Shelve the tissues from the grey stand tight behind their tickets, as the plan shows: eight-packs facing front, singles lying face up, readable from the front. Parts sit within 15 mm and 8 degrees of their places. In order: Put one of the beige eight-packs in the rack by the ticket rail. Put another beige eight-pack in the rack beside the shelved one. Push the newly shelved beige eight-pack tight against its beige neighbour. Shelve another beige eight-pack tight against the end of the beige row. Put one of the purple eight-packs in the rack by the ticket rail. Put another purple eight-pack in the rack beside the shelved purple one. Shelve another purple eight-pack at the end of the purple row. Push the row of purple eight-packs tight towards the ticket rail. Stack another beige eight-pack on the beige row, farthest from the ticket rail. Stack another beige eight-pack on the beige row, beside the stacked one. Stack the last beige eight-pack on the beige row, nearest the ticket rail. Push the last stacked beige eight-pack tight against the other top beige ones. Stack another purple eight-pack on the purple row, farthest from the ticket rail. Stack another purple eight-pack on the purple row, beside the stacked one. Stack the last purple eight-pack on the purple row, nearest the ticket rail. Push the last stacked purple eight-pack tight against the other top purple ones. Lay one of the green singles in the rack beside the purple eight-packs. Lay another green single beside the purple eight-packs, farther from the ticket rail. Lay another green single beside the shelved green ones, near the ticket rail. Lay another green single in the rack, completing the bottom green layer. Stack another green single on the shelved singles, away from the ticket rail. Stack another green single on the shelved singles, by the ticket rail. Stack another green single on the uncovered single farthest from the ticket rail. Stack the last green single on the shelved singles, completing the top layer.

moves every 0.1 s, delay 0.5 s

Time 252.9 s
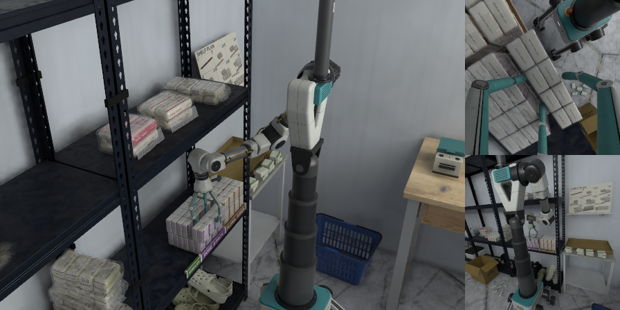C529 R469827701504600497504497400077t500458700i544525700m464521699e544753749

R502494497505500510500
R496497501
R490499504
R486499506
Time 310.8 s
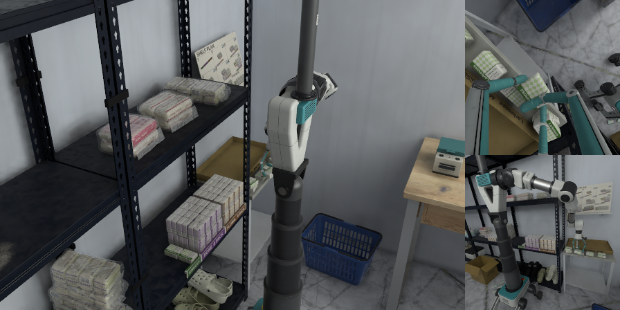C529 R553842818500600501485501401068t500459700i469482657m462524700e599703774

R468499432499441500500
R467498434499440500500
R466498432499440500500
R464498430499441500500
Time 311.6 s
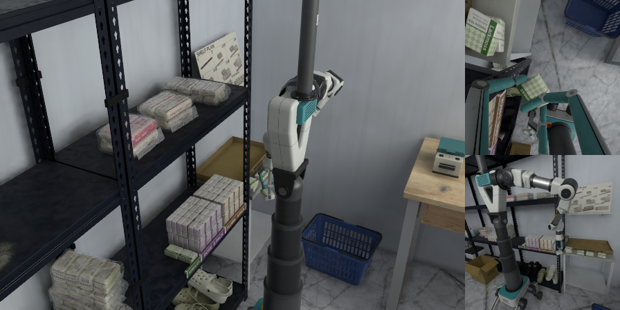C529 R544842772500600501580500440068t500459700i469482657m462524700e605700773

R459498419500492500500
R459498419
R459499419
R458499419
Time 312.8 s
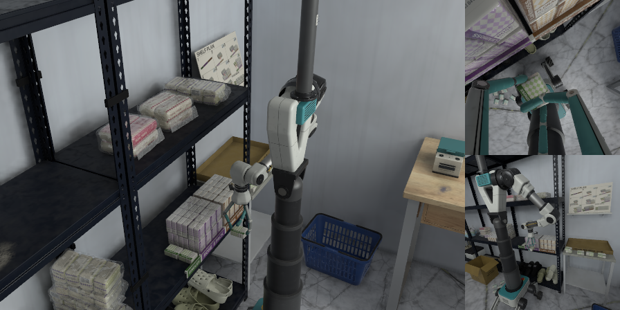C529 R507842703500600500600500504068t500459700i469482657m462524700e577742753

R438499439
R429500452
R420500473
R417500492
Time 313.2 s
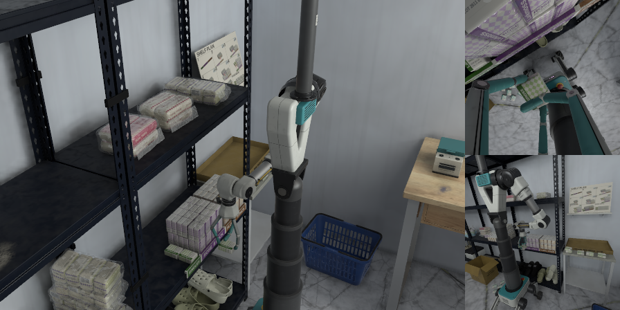C529 R492843675500600500600500504068t500459700i469482657m462524700e560754737

R417499511
R423500523
R439504525
R457509521
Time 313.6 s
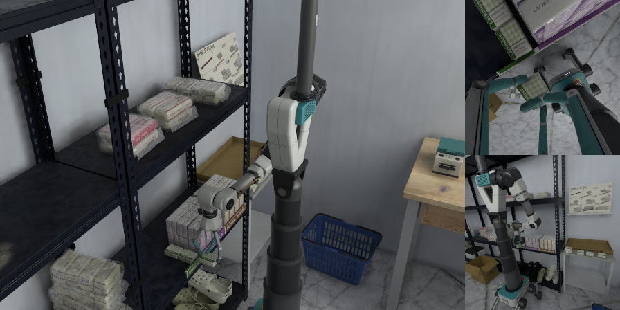C529 R472843657501600500600499504068t500459700i469482657m462524700e542759718

R476514514
R489518508
R497521505
R501521503
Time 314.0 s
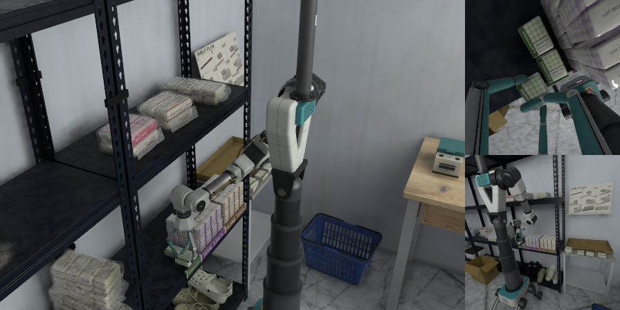C529 R447843660501600500600499504068t500459700i469482657m462524700e523753710

R502516502
hold
hold
hold
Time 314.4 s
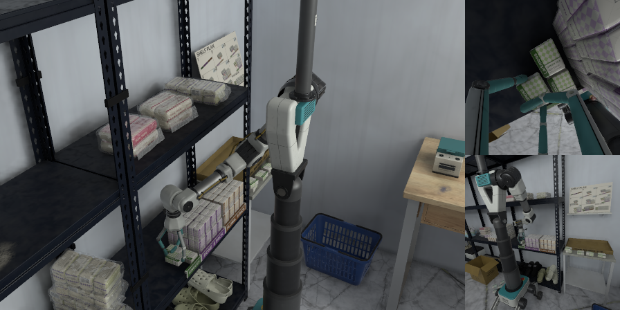C529 R439847665501600500600499504068t500459700i469482657m462524700e516749707

hold
hold
hold
R500501499
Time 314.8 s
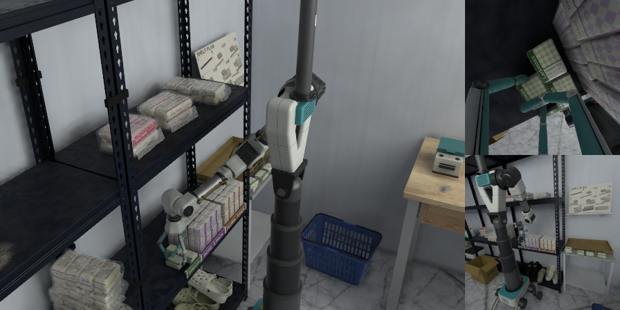C529 R439853666500600500600500504068t500459700i469482657m462524700e516750705

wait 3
Rt500489500m497502500
Rt500480499m496502500
Rt500477499m494504500
Rt500493500m496502500
Rt500508501m499499500
Rt500512501
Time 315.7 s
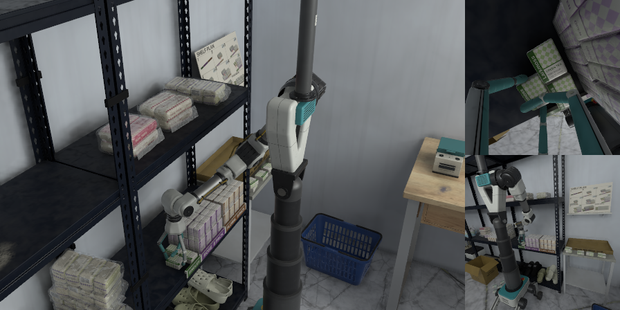C529 R439853666500600500600500504068t500459699i469482657m462524700e516750705

Rt500509500m501499499
hold
hold
hold
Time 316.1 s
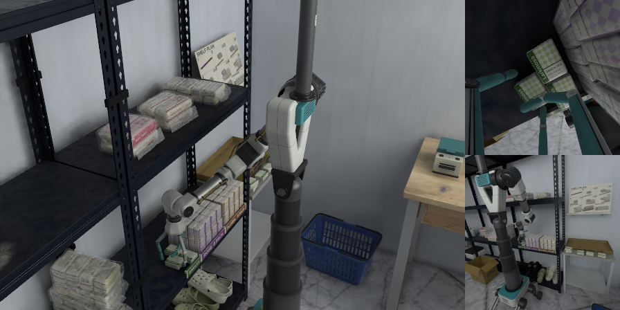C529 R439853666500600500600500504085t500439699i469482657m457526700e516750705

R499497502497500493500m499500500
R498494504494501487500
R496491506491501482500
R497491504490501481500
R498492502492500485500
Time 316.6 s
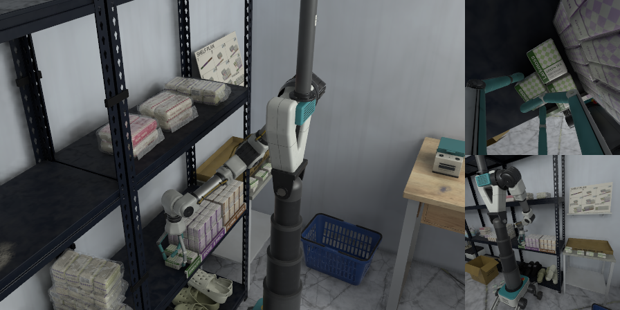C529 R439853666500600500600500504076t500451699i469482657m458525699e516750705

R501494500
R508497496
R516498492
R521499489
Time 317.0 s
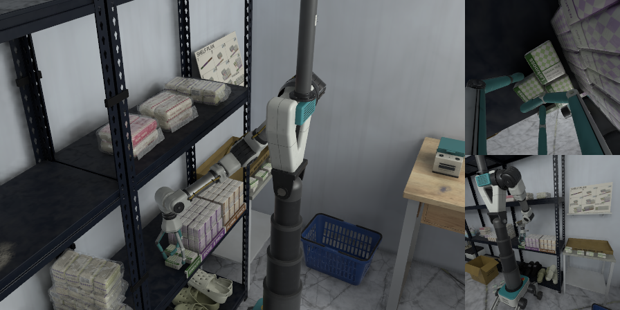C529 R439852667513599494599488504076t500451699i469482657m457525699e511747703

R522499488
R516499491
R510498494
R502491498
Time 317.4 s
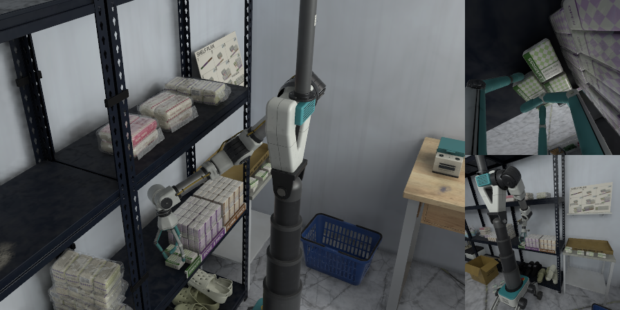C529 R440851666523597488597478505076t500451699i469482657m457525699e504742698

R498484500
R496478502
R495478502
R496483501
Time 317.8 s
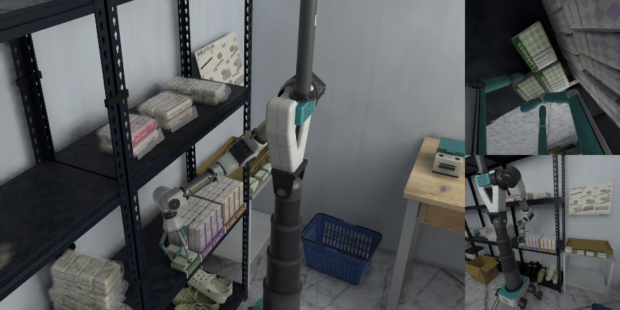C529 R446851663523597488597478505076t500451699i469482657m457525699e509746702

hold
hold
hold
hold
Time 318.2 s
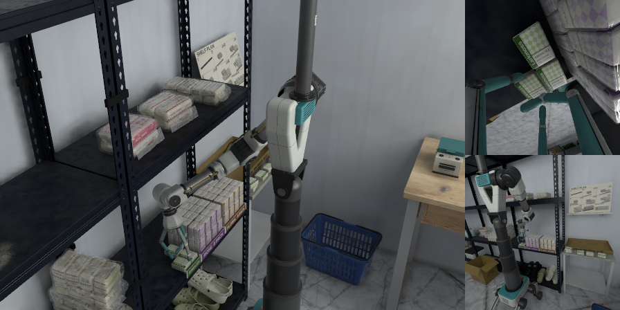C529 R446847664523597488597478505076t500451699i469482657m457525699e510746704

R514498492502506501500
R529497484505511503500e532521508
R548497475508520506500e552532510
R559495468510527509500
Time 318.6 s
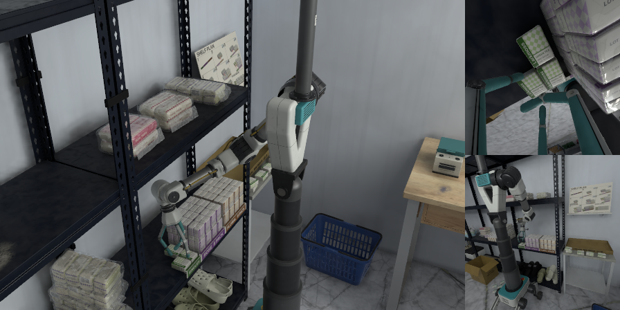C529 R445843664523597488597478505076t500451699i469482657m457525699e510745706

R566495465511534511500
R566494464511537511500
R559494468509535510500
R546495474506529508500
R530496483504520505500
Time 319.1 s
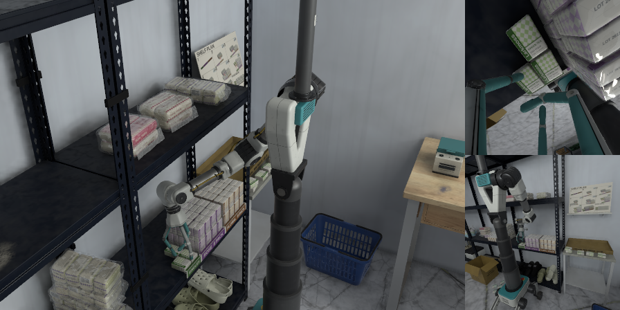C529 R449843662521597489598479498076t500451699i469482657m457525699e517750708

hold
hold
hold
hold
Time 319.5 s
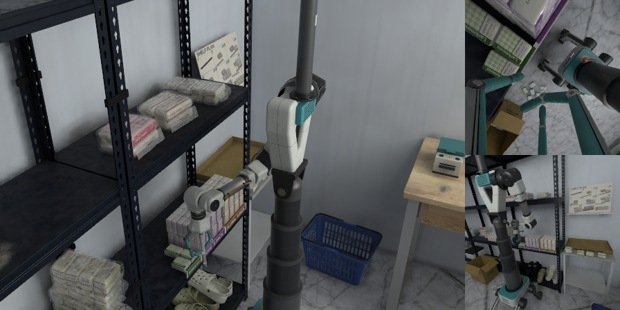C529 R468842652507600496592492463076t500451699i469482657m457525699e539761707

hold
B500499500
B500495500
B500487500
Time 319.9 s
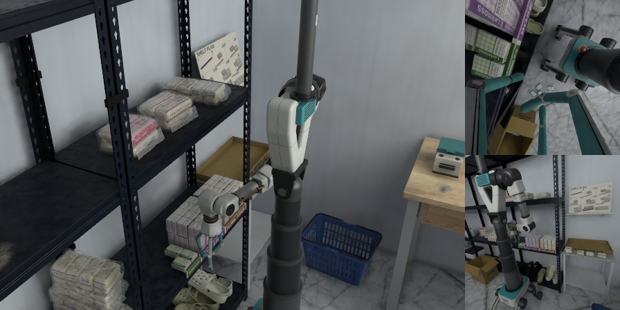C529 R477841647501600500582499443076t500451699i469482657m457525699e547764704

B500477500
B500468500
B500459500
B500452500
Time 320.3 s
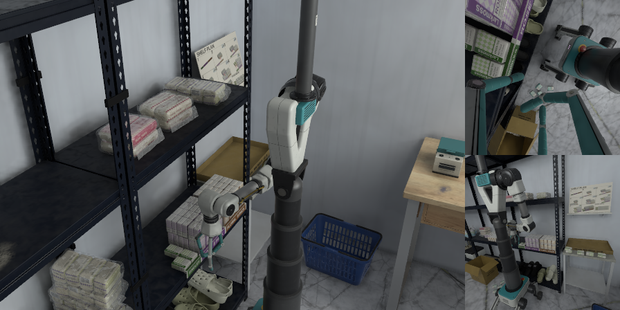C529 R477841647501600500582499443076t500451699i469482657m457525699e547764704

B500445500
B500440500
B500436500
B500433499
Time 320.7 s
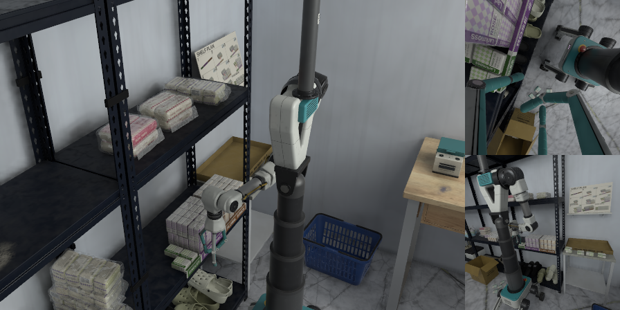C529 R480841653501600500582499443076t500451699i469482657m457525699e551764712

B500431499
B501430500
B501430500
B500431500
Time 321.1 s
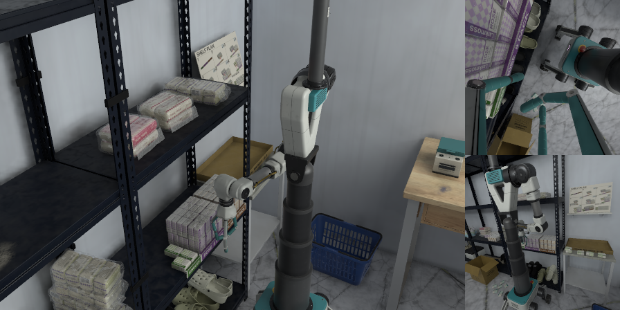C529 R493841678501600500582499443076t500451699i469482657m457525699e562764733

B500434500
B500439500
B500445500
B500452500
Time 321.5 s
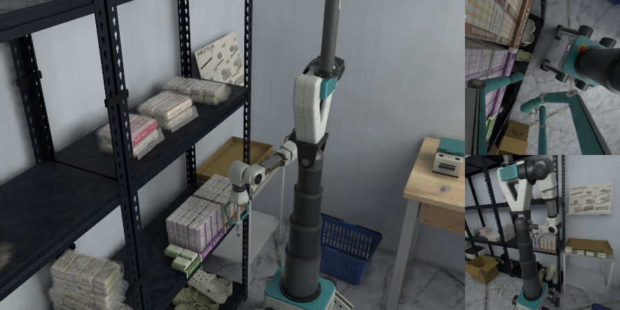C529 R507841704501600500582499443076t500451699i469482657m457525699e576764758

B500459499
B500467499
B500476500
B500486500
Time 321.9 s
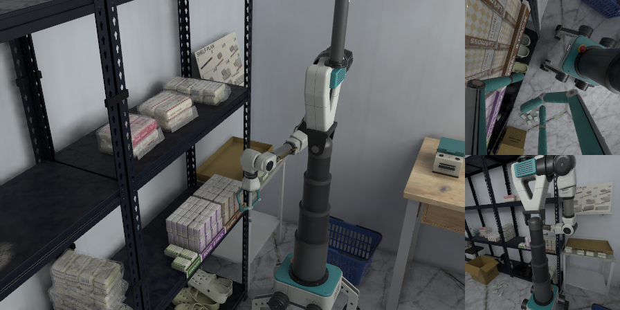C529 R520841729501600499582499443076t500451699i469482657m457525699e589764783

hold
hold
hold
hold
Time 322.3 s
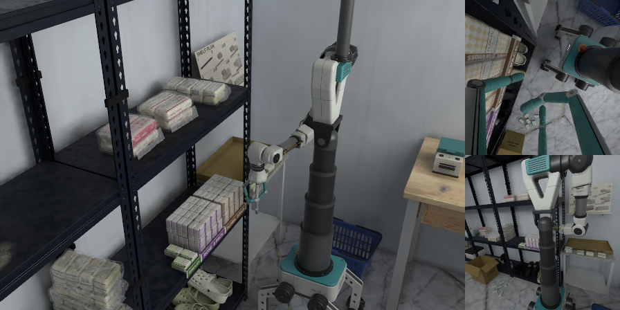C529 R528841743501600499582499443076t500451699i469482657m457525699e597764798

hold
R501499501 B500500500
Re494497510
Re482491520
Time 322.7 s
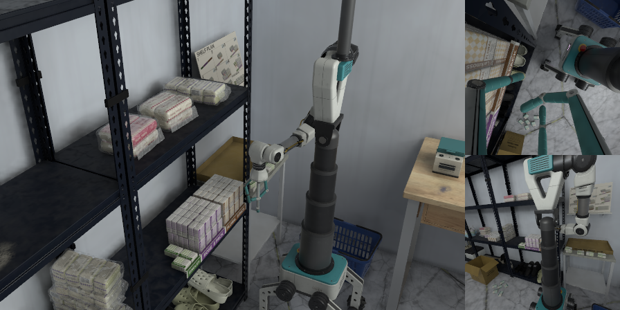C529 R528841745501600500582499443076t500451699i469482657m457525699e598764801

Re471485530
R500499499e464480535
Re461477535
Re459474533
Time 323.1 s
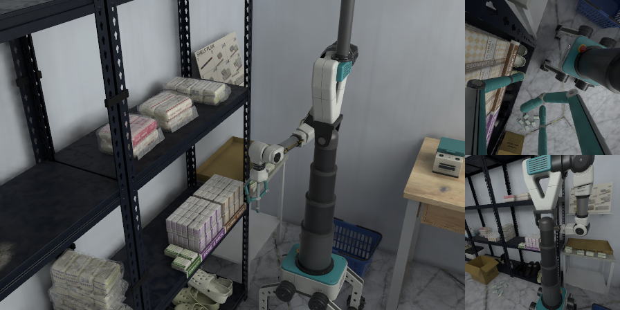C529 R528841745501600500582499443076t500451699i469482657m457525699e599764802

Re458471530
Re456468527
Re456466523
Re455464519
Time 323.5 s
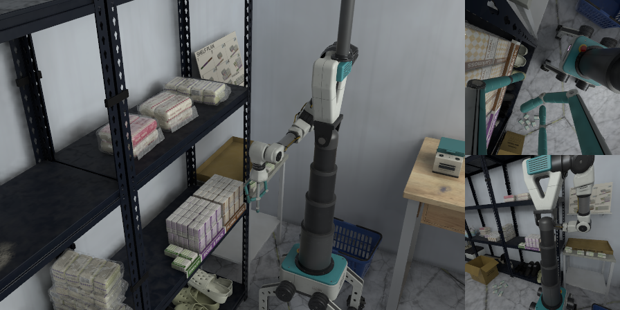C529 R528841745500600500582500443076t500451699i469482657m457525699e592760809

Re460466514
hold
hold
hold
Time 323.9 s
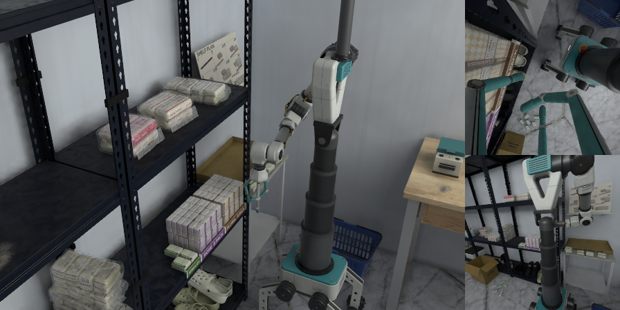C529 R528841744500600500582500443076t500451699i469482657m457525699e579752818

hold
hold
R510499517500507500500
R520499535500516500500
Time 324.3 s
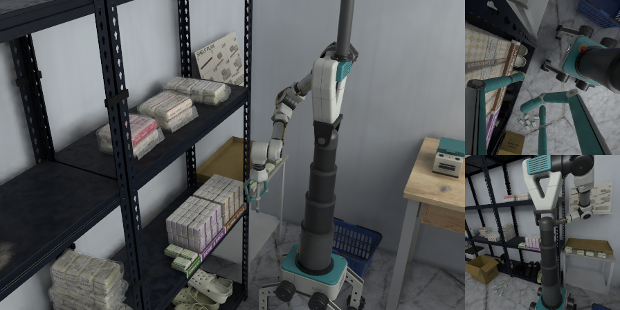C529 R528841745500600500582500443076t500451699i469482657m457525699e566742823

R532498556500528500500
R539498569501537500500e558498559
R542497577501545500500
R543497579501550500500
R535497579501550500500
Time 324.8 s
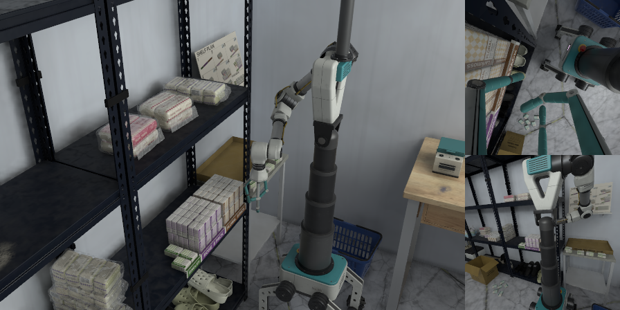C529 R528841745501600500582499443076t500451699i469482657m457525699e566741824

R523496578501548500500
R498496572501543500500
R475496565501537500500
R455496553501526500500
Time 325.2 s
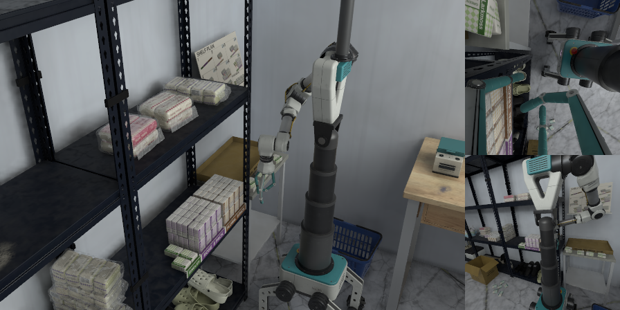C529 R538840762501600499562499421076t500451699i469482657m457525699e582741841

R444496540501516500500
R448496519e471494497
R458496501
R474497493
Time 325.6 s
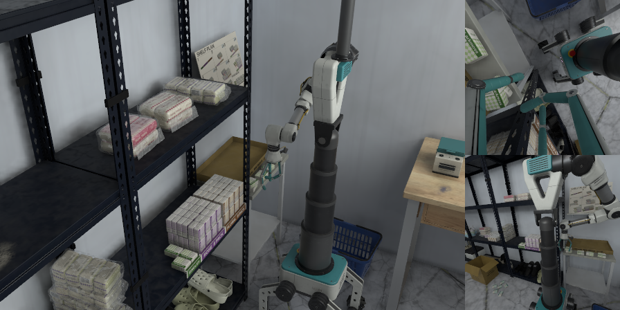C529 R548840789500600499508499400076t500451699i469482657m457525699e603737855

R487498493
hold
hold
hold
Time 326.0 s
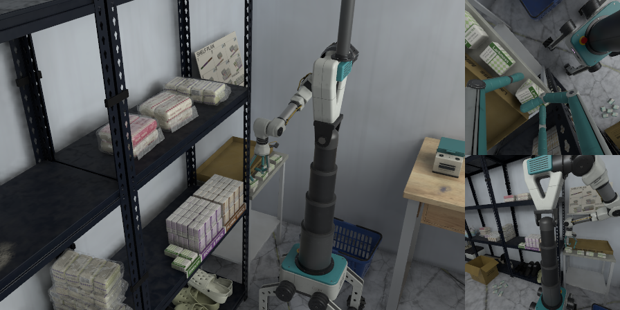C529 R535839803500600500485500401076t500451699i469482657m457525699e600734857

hold
hold
R500499498
hold
